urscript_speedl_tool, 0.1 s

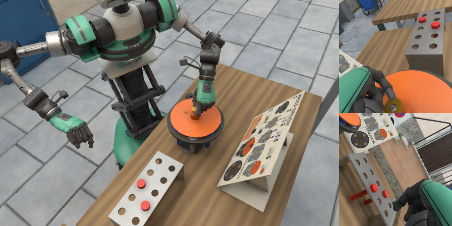R -341 714 483, 20 87 -45, 92 -32 -21, 27, tips 15 18 124, 15 76 125, 7 44 74, -10 40 66, -21 39 60. L 63 765 667, -27 96 -3, -7 2 100, 14, tips 18 -26 107, 18 -65 108, 6 -45 63, -10 -43 56, -22 -42 51. Base. Camera 966, -4 76 65, 100 5 0

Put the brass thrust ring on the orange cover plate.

speedl(in_tool([0.000, 0.000, 0.000, 0.00, 0.00, 0.00]), a=5) # right
rq_move(184) # right
set_thumb([0.000, 0.000, 0.000]) # right
set_index([0.000, 0.000, 0.000]) # right
set_middle([0.000, 0.000, 0.000]) # right
set_ring([0.000, 0.000, 0.000]) # right
set_little([0.000, 0.000, 0.000]) # right
speedl(in_tool([-0.016, 0.001, 0.039, 0.00, 0.00, 0.00]), a=5) # left
rq_move(255) # left
set_thumb([0.000, 0.000, 0.000]) # left
set_index([0.000, 0.000, 0.000]) # left
set_middle([0.000, 0.000, 0.000]) # left
set_ring([0.000, 0.000, 0.000]) # left
set_little([0.000, 0.000, 0.000]) # left
set_base([0.000, 0.000, 0.00])
